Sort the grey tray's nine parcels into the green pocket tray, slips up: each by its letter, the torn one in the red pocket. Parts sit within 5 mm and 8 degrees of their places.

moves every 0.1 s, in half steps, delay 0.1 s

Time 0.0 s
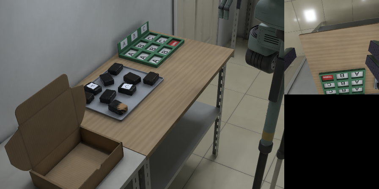C536 R590681641500600500435500424120e669660624

hold
B501498502
B503492507
B506483513
B510475519
B513468524
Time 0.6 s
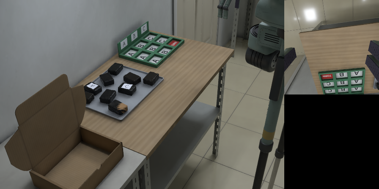C536 R589681644500600500437500423120e669660627

B515463528
B515462530
B515461531
B515463529
B513467525
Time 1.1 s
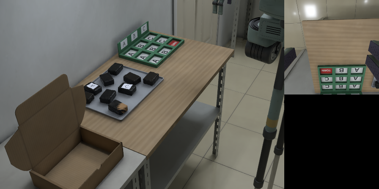C536 R584681657500600500445500416120e665660647

B511473521
B508480517
B504489510
hold
hold
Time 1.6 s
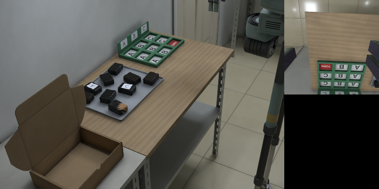C536 R580681664500600500450500413120e660660661

hold
hold
hold
R485500491499510498500
R467502480496526495500
R431502458491552491500e429468527
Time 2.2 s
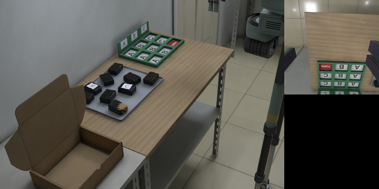C536 R580681663500600500450500414120e660659661

R402502443487574486500e389484551
R385504433483586486500e374490551
R381506428480592489500e387482530
R385504428478590494500e410488518
R385504428477592497500e424492512
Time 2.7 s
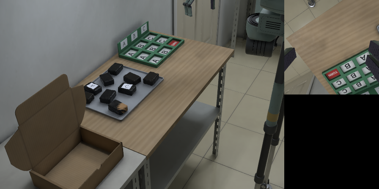C536 R554682648507599485407501463120e634652670

R386506430477592502500e432516519
R385504428476592506500e432542528
R388504429479592512500e441546526
R386504426480594513500e447532515
R386504426481592517500e452514506
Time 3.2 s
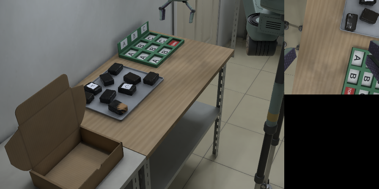C536 R524683630485594468410501543120e615656674

R388504425483592521500e448498497
R385504422486594524500e450456476
R386504421490590526500e446412447
R392502423496586526500e420410433
R399504429497582523500e385440428
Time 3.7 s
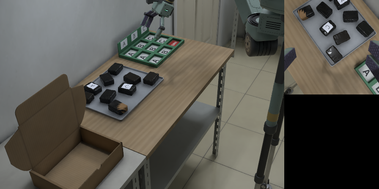C536 R498684612452586481464500593120e599648669

R399504431500580524500e351476421
R400502433503578523500e334498407
R412500439507568521500e346510400
R437498456507550516500e387518417
R463498475505530511500e431520447
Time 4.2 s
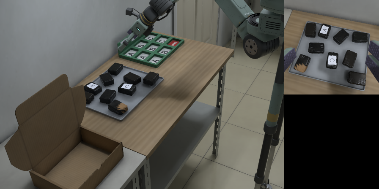C536 R472686593438575522534500594120e563642647

R483500492502514505500e468512477
R495500498
hold
hold
R502508504500490500469e502524523
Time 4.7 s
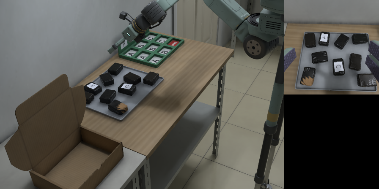C536 R465686588439571536551500586120e553644640

R502520505499474498500e500558550
R506544513498448495500e515600589
R510564517496424491500e540620609
R511574519498410490500
R510574517500406489500
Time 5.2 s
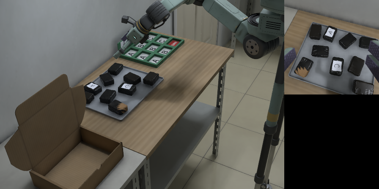C536 R466694590434574514520499598119e557662656

R510574517500406491500
R508574518500408491500
R507574516503406492500
R506576513506408493500e488584497
R505576511507422495500e473572484
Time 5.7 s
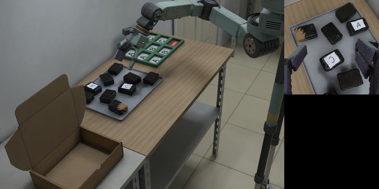C536 R468713595451579463440500580089e568688670

R504572509507440495500
R502552504504466498500
R501534502
R500514500
hold
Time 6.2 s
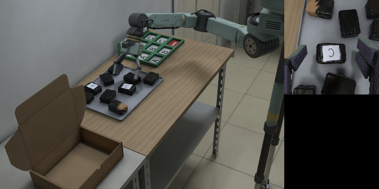C536 R469728597474581448411501546089e564701667

hold
R500504500
R502512499500498500500
R503528501
R501540502
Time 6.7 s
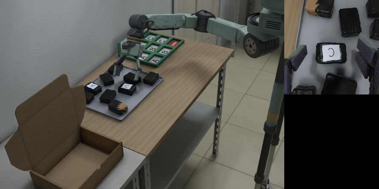C536 R469729597473582449411500546089e564702667

R500548500
R500544500
R500534500
R500518500
R502508499
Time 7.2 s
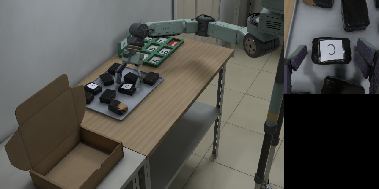C536 R469740597474582448411500546089e565708667

hold
hold
hold
R500500500502500499483
hold
hold
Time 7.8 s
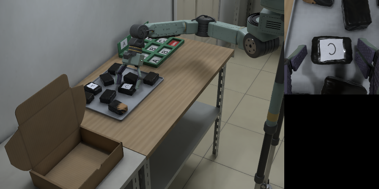C536 R469741597474582449411500546089e565708667

hold
hold
hold
R500492500
R500476500500500500496
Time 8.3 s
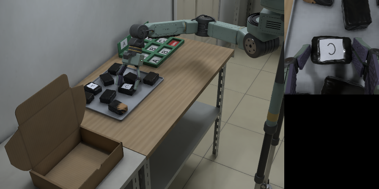C536 R469741597474582449411500546075e565708667

R501456506498502501500
R503438516498506501500
R510442543500516500500
R521466578500530500500
R529490610500542500500
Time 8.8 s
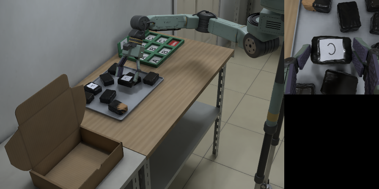C536 R470731601471582450414500550075e567702669

R530500622500546500500
R532500628500548500500
R532500626500548500500
R533500630500548500500
R532500626500548500500
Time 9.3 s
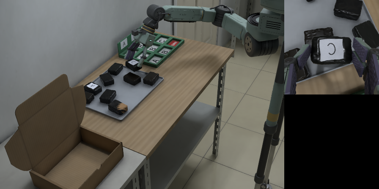C536 R478729632453582466441500581075e591701679

R532500628500548500500e570500510
R532500626501548497500e562498507
R531500629501550497500
R531498629502550499500
R530500627501550502500
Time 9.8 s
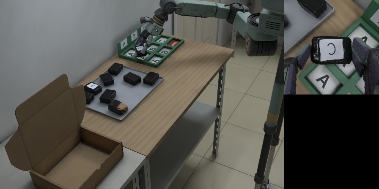C536 R487729665444582489481501598075e608700682

R529500625500548500500
R529500625500548500500
R529500625502550499500
R529502625502548499500
R528506623502548499500
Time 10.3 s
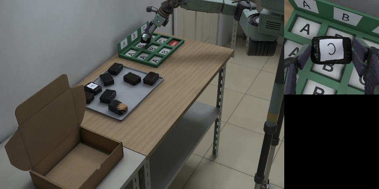C536 R494729695444582511521501598075e617697682

R524512603500540500500
R515514568502528499500
R506510534502514499500
R503504512
R501500502
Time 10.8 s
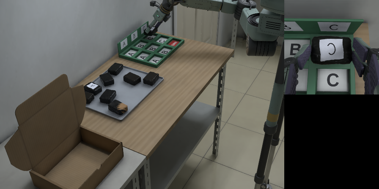C536 R500732721452582530553500585075e616696682

hold
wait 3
R499500498
hold
hold
hold
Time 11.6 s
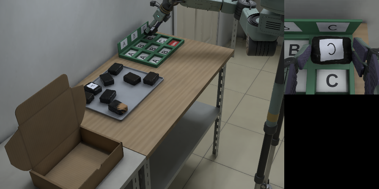C536 R500732721452582530553500585075e616696682

R497500503496500495500
R492502506493500490500
R490512507493500488500
R493524505494500487500
R497532503
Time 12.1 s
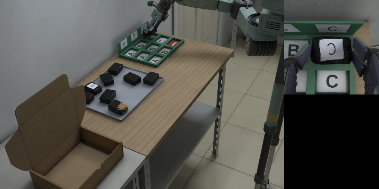C536 R498733722456586527553500585075e611694682

R498532501
R500524500
R500512500
R500504500
hold
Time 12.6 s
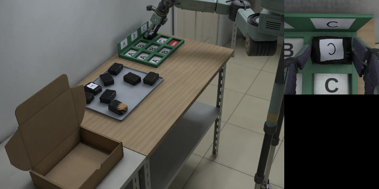C536 R498740722459588526553500585075e609696682

hold
hold
R500500500498500501510
R500500500498500501509
hold
hold
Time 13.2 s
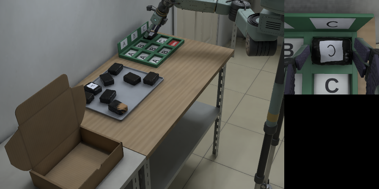C536 R498740722459588525553500585080e609697682

R501490497
R500474496
R491458475503500501500
R477450438504498505500
R465460402505496507500
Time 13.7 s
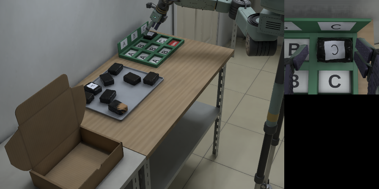C536 R497734719458587526553500585085e609694682

R459480378504496509500e489498500
R456496371504496509500e480508500
R451502364505494511500
R451502364507494510500
R454502365505494511500
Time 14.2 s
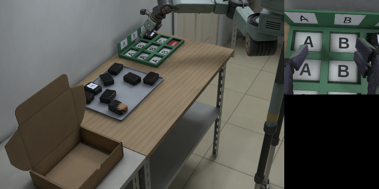C536 R486730687450582529550500587085e606693682

R454500365505496511500
R454502365504496509500
R454502365504494509500
R454502367505494511500
R453500363505494511500
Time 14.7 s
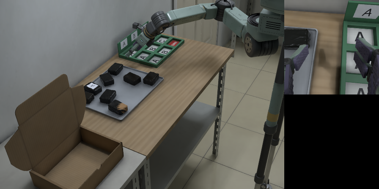C536 R474730652442575530546500589085e589693679

R453500363505496511500
R454502365505496511500
R455502369505494511500
R454502365505494511500
R453502363505494511500
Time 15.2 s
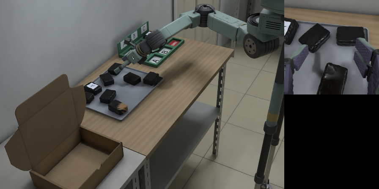C536 R461730616433568531542500591085e564694668

R454500365505494511500e406494417
R455500373505496511500
R461500388504496509500
R475502424
R487500462502498504500
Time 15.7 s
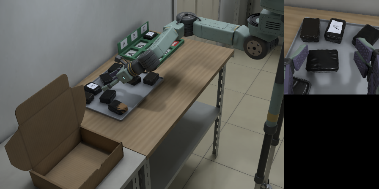C536 R451731586427561531539500592085e540693646

hold
R499500498
hold
hold
R502506499498500501505
R503512501
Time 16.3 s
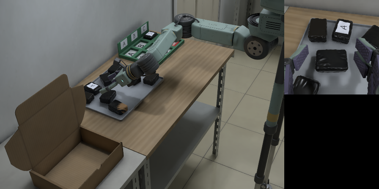C536 R449731581426559531538500592085e537693642

R503528501
R500540500
R500548500
R500546500
R500532500
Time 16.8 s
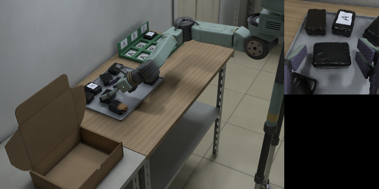C536 R450740581426559531538500592090e538698642

R502520499
hold
R500502500
hold
hold
R500500500499500498483
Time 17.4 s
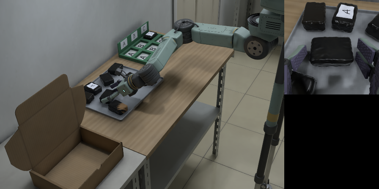C536 R450743581426559531538500592090e538700642

hold
hold
hold
hold
hold
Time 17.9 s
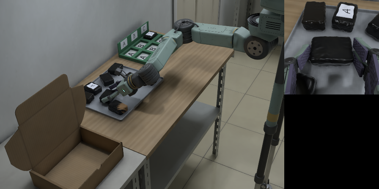C536 R450743581426560530538500592076e538700642

R500496500
R502484499500498500496
R507468501501496497500
R531440510495484485500
R555420520491470469500
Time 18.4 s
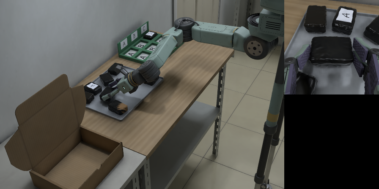C536 R450740581426560529537500593076e538699643

R578428527490456457500
R594454530492448447500
R601478530496444443500
R603488529500442441500
R601496525506442440500
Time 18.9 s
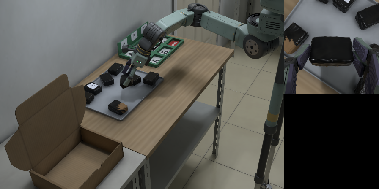C536 R473726588454589498494499600075e553689660

R600500524514442442500
R600500524519442444500e497462493
R600500524524442446500e497420484
R604500522532442449500e497394473
R601502521536444453500e492398462
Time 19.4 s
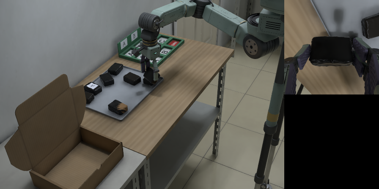C536 R499726595502600503445499583075e557679661

R603514520540444456500
R602526518543444459500
R599546517544446465500
R587560514541452473500e464470448
R557562510528470485500e470476456
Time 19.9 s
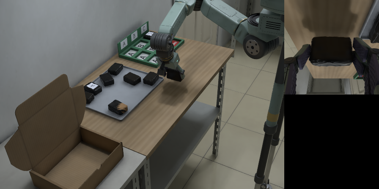C536 R523731599523588541414499551075e552664652

R527552506513486494500
R509536500503496497500
R502518499
R500506500
hold
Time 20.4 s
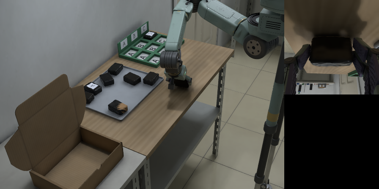C536 R530743601523580555407500538075e547663646

hold
hold
R500500500500500500514
hold
hold
